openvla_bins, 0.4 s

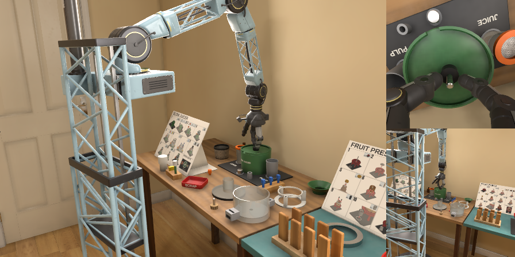R 326 76 1826, 5 95 30, -14 -29 95, 23, tips 0 -24 176, 30 124 157, 0 22 178, -30 124 157. Camera 707, -5 -97 -25

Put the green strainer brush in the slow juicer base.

123 111 123 128 127 128 65 128 121 128 128 128 128 128 136 128 128 128 128
